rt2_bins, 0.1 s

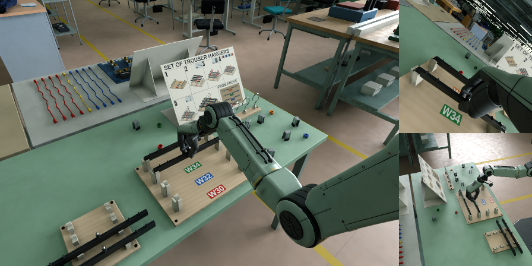R 594 307 77, 0 0 -100, 81 58 0, 5, tips 20 43 149, 31 67 150, 9 67 150, -14 51 68. Base. Camera -66 297 709, 77 -3 -63, -2 -100 2

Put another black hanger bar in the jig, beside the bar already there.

0 128 128 128 128 128 128 242 128 128 128 128 128 128 128 128 128 128 128 128 128 128 128
